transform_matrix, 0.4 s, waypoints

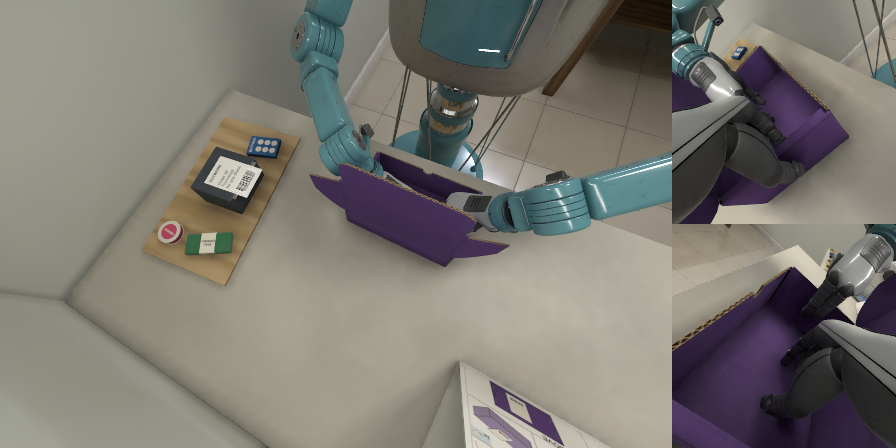R 468 9 17, -6 0 -100, 2 100 0, 29, tips 15 17 124, 15 79 125, 6 44 73. L 455 144 45, 0 9 -100, 3 100 9, 9, tips 16 -27 125, 16 -58 125, 6 -44 69. Base. Camera 753 83 657, -28 -26 -93, -48 87 -10
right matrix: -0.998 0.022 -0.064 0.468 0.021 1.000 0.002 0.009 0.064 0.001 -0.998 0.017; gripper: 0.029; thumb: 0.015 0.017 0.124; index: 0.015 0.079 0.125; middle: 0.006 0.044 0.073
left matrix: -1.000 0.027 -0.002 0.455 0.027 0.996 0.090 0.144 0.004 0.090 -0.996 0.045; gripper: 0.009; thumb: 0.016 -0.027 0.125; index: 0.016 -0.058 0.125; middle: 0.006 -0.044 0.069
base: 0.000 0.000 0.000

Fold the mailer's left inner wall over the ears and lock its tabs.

right matrix: -0.997 0.024 -0.071 0.467 0.025 1.000 -0.018 0.005 0.070 -0.020 -0.997 0.006; gripper: 0.032; thumb: 0.015 0.014 0.125; index: 0.015 0.080 0.125
left matrix: -1.000 0.027 0.001 0.457 0.027 0.996 0.080 0.142 0.002 0.080 -0.997 0.047; gripper: 0.000; thumb: 0.018 -0.063 0.110; index: 0.021 -0.032 0.111; middle: 0.006 -0.044 0.066
